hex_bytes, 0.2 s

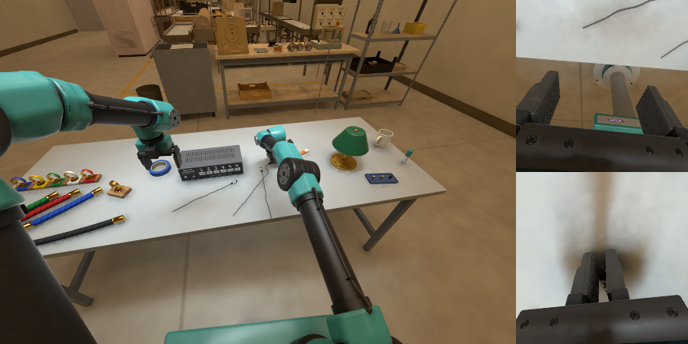R 94 709 848, 1 99 16, 63 12 -77, 13. L -331 441 508, 0 100 0, 100 0 9, 94. Camera 1506, 0 69 72, 100 0 0

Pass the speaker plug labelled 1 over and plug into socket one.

8077EF76E800800800FF881B87681A77E8118006CF
